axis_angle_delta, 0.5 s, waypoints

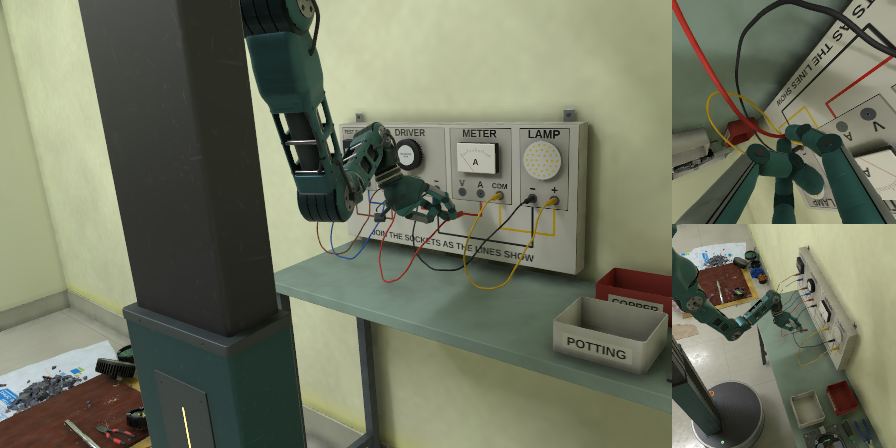R 548 -5 1013, 66 -48 -58, 68 4 73, 17, tips 0 29 106, 9 5 154, -9 5 154. Base. Camera -543 -621 1357, 73 63 -26, 63 -77 -9

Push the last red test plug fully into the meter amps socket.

position: 6.1 -0.5 2.6; rotation: -0.44 0.54 0.72 16.9; gripper: 1.9; thumb: 0.0 0.0 -0.1; index: -1.9 -1.1 -1.3; middle: 1.9 -1.1 -1.3
